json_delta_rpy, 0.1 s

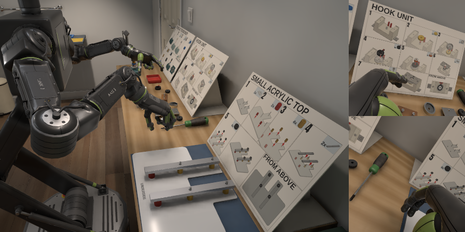R 406 -241 83, 2 6 -100, 99 -10 2, 37, tips 15 21 124, 24 72 125, 6 73 125, -10 40 66, -21 39 60. L 448 211 147, 17 -80 -58, -98 -22 1, 96, tips 15 12 123, 24 -105 124, 6 -106 125, -10 -40 66, -21 -39 60. Base. Camera 274 -1021 544, 20 86 -47, 97 -23 0

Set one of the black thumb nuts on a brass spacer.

{"right": {"position": {"x": -1.1, "y": 8.1, "z": 0.2}, "rotation": {"roll": -0.1, "pitch": 0.0, "yaw": 4.2}}}
